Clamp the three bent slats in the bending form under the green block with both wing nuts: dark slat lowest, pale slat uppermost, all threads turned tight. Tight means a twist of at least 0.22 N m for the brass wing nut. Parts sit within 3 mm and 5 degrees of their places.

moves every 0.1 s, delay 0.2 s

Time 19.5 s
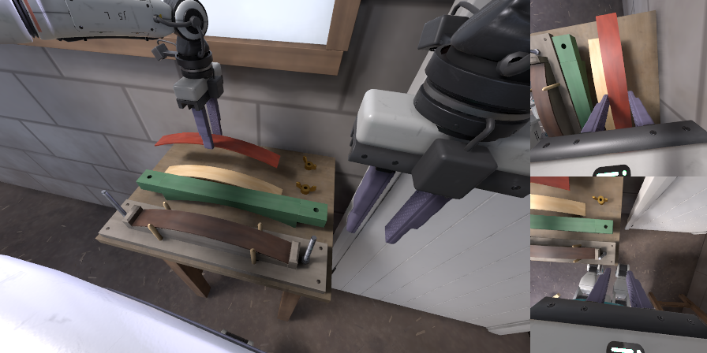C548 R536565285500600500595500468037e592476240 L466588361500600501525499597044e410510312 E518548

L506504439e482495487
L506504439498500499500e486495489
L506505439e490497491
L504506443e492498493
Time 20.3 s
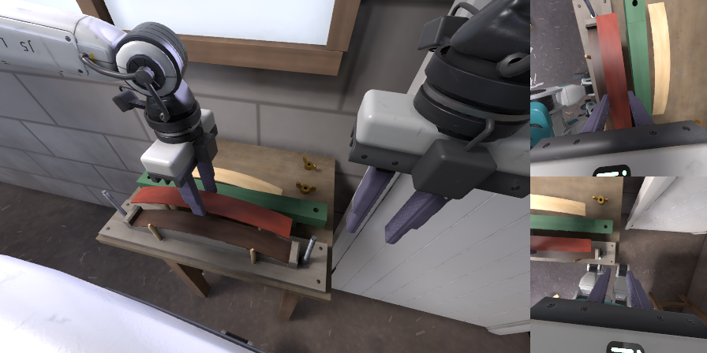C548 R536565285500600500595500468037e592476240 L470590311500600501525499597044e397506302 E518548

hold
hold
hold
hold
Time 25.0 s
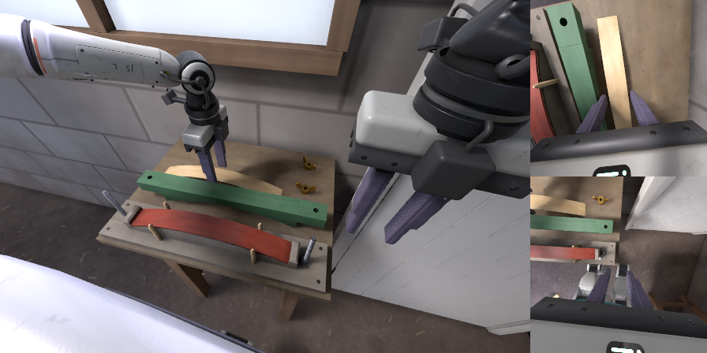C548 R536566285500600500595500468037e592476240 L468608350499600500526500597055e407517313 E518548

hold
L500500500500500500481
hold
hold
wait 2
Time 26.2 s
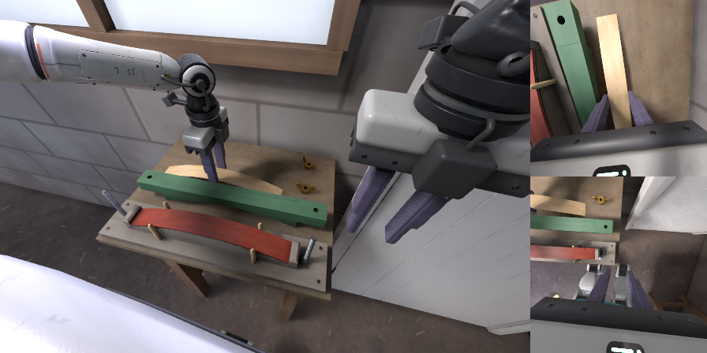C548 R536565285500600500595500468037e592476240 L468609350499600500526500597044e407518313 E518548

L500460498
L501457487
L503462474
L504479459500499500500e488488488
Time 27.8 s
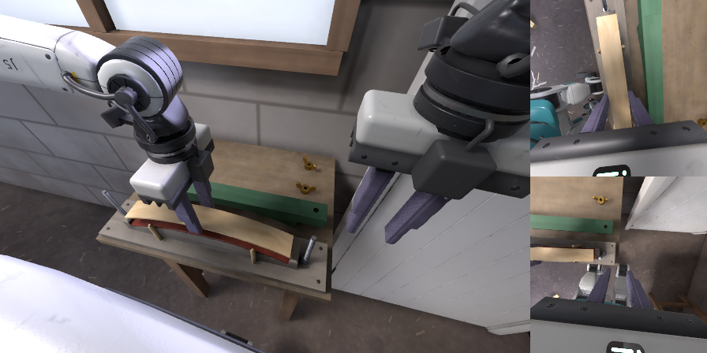C548 R536565285500600500595500468037e592476240 L470591305500600500525500597044e396510303 E518548

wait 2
L500508500500499500500e503498501
L500515500e504501503
L499516500
L499514500
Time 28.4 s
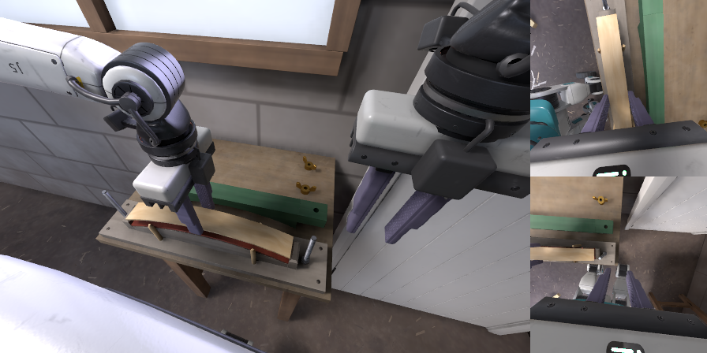C548 R536565285500600500595500468037e592476240 L470593305499600500524500597044e396509303 E518548

L500508500
hold
hold
L500500500500500500511
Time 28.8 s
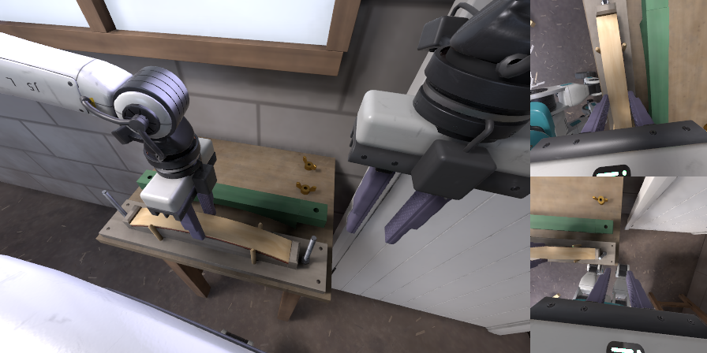C548 R536565285500600500595500468037e592476240 L469598305499600500524500597044e397511304 E518548

hold
hold
hold
hold
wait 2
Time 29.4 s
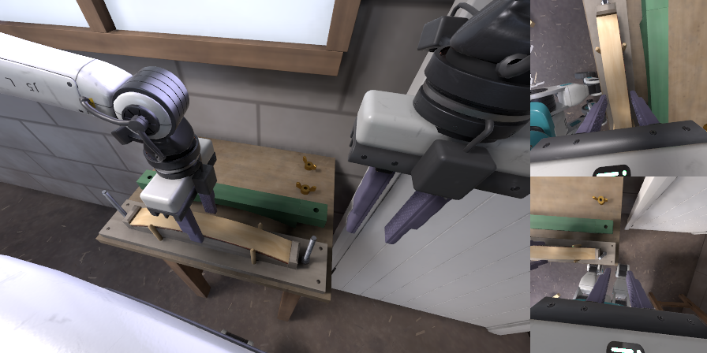C548 R536566285500600500595500468037e592476240 L469598305499600500524500597055e397511304 E518548

hold
L501494502500500500509
L502487507
L507488522
L512493537
L515498546e519497512
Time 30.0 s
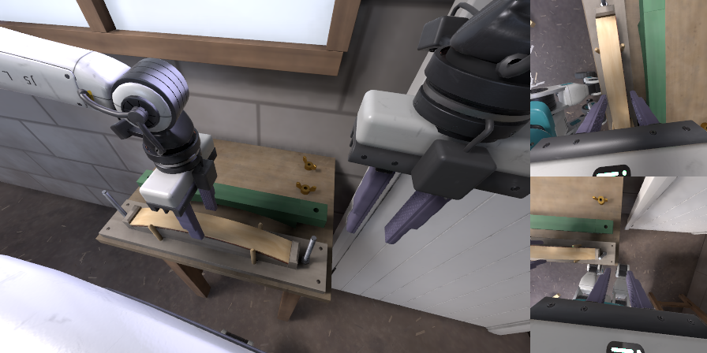C548 R536565285500600500595500468037e592476240 L470595307500600500524500597055e397510304 E518548

L514500545e520498512
L511501534e514500509
L507501521500500499500e509500505
L503501510e504501502
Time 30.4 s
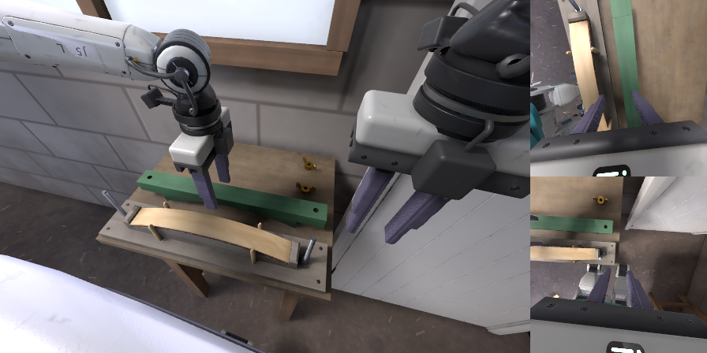C548 R536566285500600500595500468037e592476240 L475593324499600500524501597064e404509309 E518548

hold
hold
L500500500501500500500
hold
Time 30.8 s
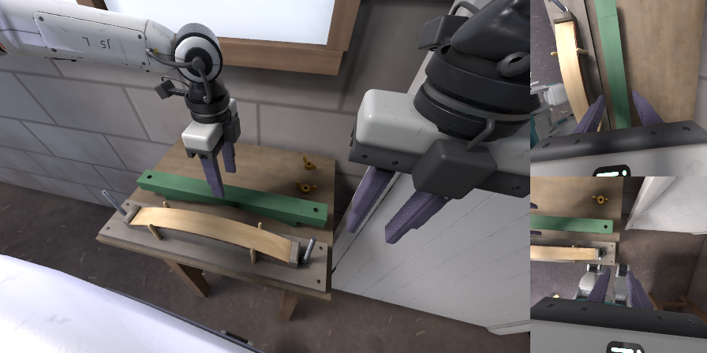C548 R536565285500600500595500468037e592476240 L477593330500600499524501597064e407510310 E518548

hold
L500508500
L501516500
L501523500
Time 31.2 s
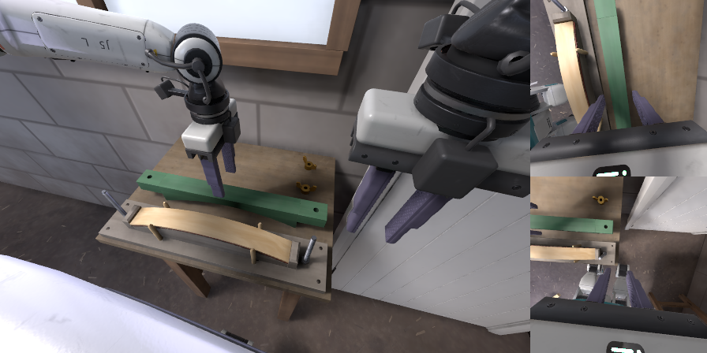C548 R536565285500600500595500468037e592476240 L477593330500600500524500597064e407510310 E518548

L500526500
L499523500
L500518500
L500510500
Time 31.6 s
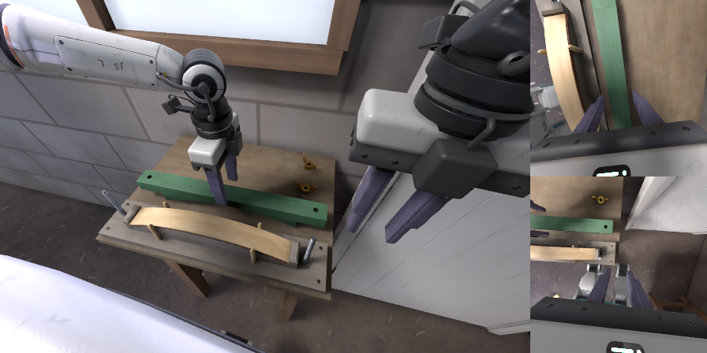C548 R536565285500600500595500468037e592476240 L478602330500600500524500597064e408513312 E518548

hold
L500500500
L500500500500500500460
L500500500500500500460
L500500500500500500460
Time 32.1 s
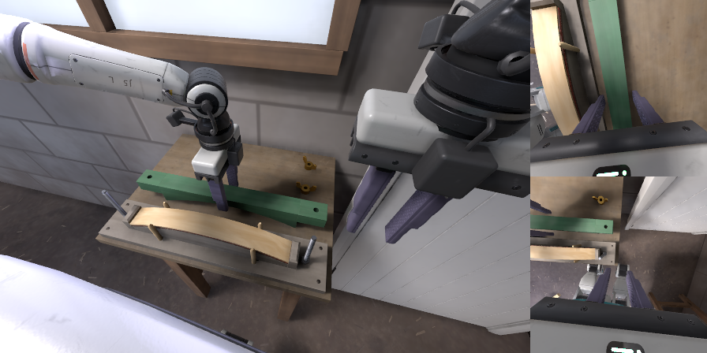C548 R536565285500600500595500468037e592476240 L478607330500600500524500597064e409515313 E518548

hold
L500500500500500500460
L500500500500500500490
L500500500500500500490
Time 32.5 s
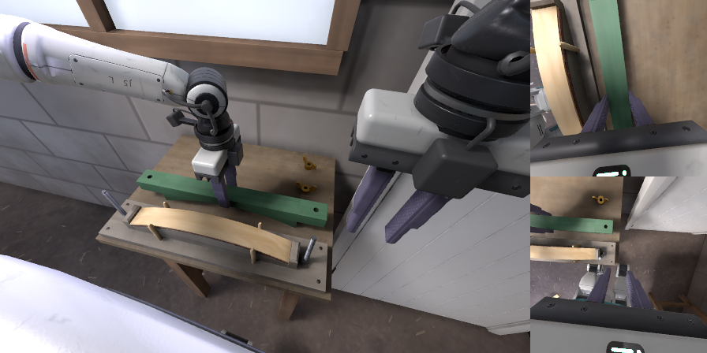C548 R536565285500600500595500468037e592476240 L478607330500600500524500597045e409515313 E518548

L500500500500500500490
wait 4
L500492500
L500482500
L501468501e496484493
L500457500
L500453499
L498456496
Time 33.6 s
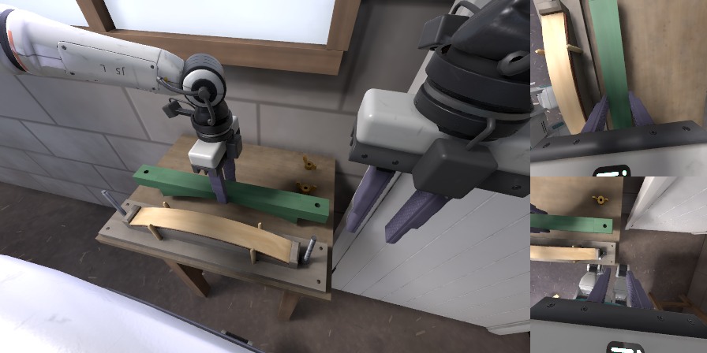C548 R536565285500600500595500468037e592476240 L478600330500600500524500597045e408512311 E518548

L492463482
L486472465
L484485454e478495482
L486495452e481497484
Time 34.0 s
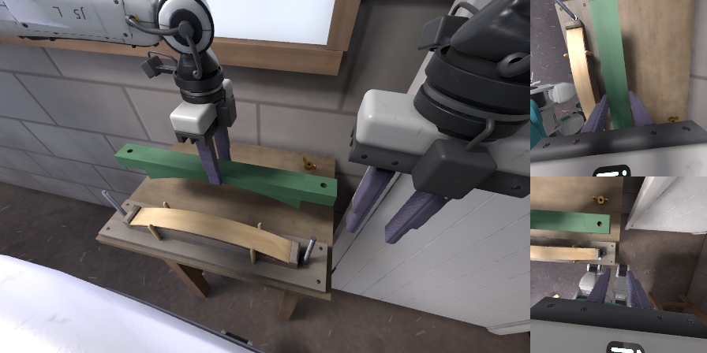C548 R536565285500600500595500468037e592476240 L477584329500600500524500597045e404506307 E518548

L490500462e487499489
L494501476
L498501489
L500500496
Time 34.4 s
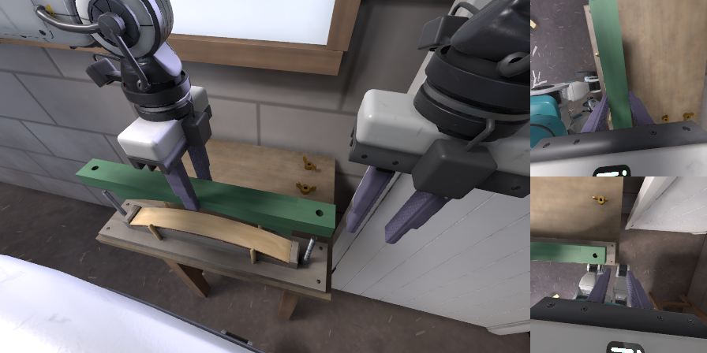C548 R536565285500600500595500468037e592476240 L470578308500600501524499597045e396505300 E518548

hold
hold
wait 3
L500503500
L501508500
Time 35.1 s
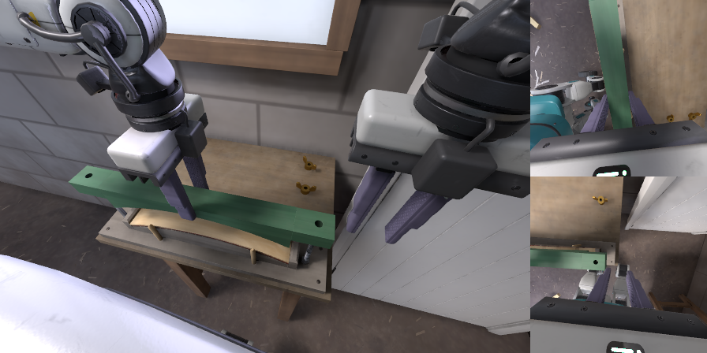C548 R536565285500600500595500468037e592476240 L469579305500600500524500597045e395505300 E518548

L501509500
L500508499
L500507499
L500506500
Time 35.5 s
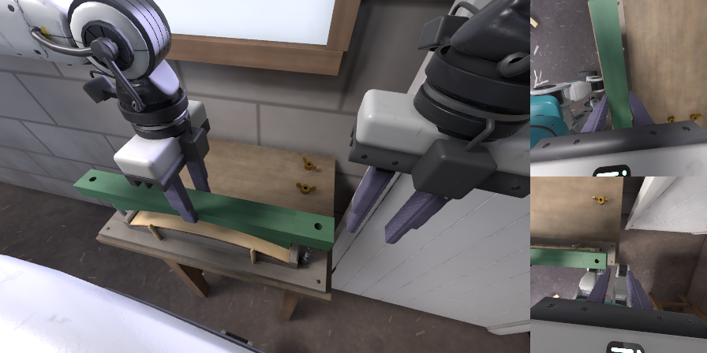C548 R536565285500600500595500468037e592476240 L470582305500600500524500597045e395506300 E518548

L500503500
hold
hold
L500505500
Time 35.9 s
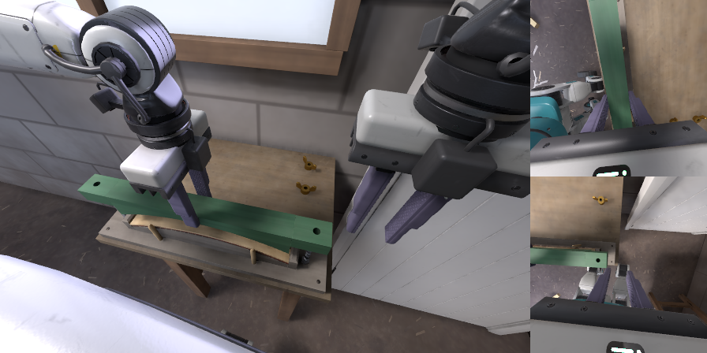C548 R536565285500600500595500468037e592476240 L470585305500600500524500597045e395507301 E518548

L500512500
L500518500
L500520500e503504504
L500515499
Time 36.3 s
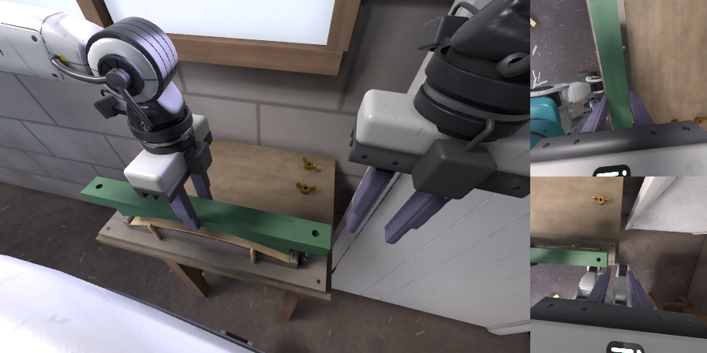C548 R536565285500600500595500468037e592476240 L470588305500600500524500597045e396508302 E518548

R500500500 L500508499
L500503500
hold
hold
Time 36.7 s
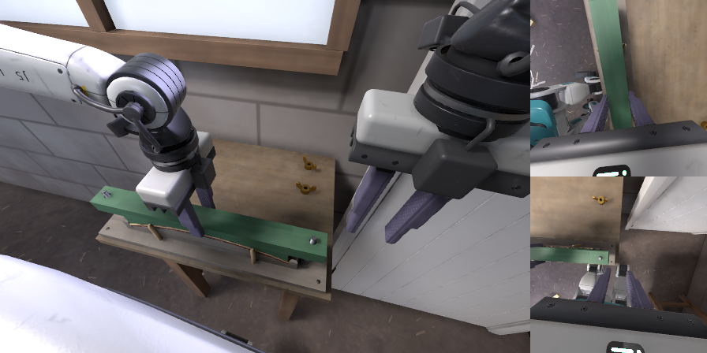C548 R536565285500600500595500468037e592476240 L470595305500600500524500597045e397510304 E518548

hold
L500500500500500500510
hold
hold
hold
